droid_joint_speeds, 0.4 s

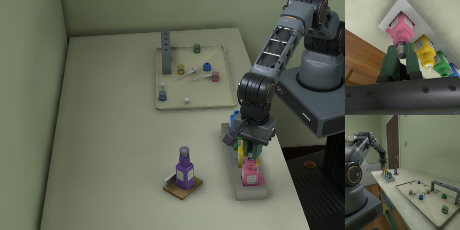R joints -39 44 63 0 72 2, 507 363 135, 0 0 -100, 60 -80 0, 14. Torso joints 408. Base. Camera 1086 1373 1082, -27 -76 -58, -93 36 -3

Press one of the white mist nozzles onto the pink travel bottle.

[0.00, 0.03, 0.02, 0.00, -0.05, 0.00, 1.00, -0.001, 0.000, 0.000, 0.000]
